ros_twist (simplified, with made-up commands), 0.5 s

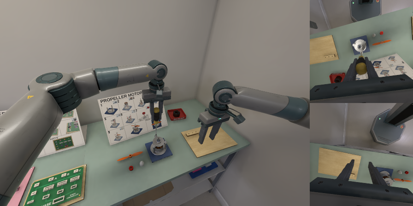R 467 -343 188, 0 0 -100, -17 99 0, 56. L 616 -126 234, 0 0 -100, -6 100 0, 29. Base. Camera 143 -21 666, 80 -17 -57, -20 -98 0

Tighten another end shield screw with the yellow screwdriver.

right_twist: {linear: {x: 0.001, y: 0.000, z: 0.000}, angular: {x: 0.00, y: 0.00, z: 0.00}}
right_gripper: {position: 0.056}
left_twist: {linear: {x: 0.001, y: -0.002, z: -0.001}, angular: {x: 0.01, y: 0.00, z: 2.13}}
left_gripper: {position: 0.019}
cmd_vel: {linear: {x: 0.000, y: 0.000}, angular: {z: 0.000}}
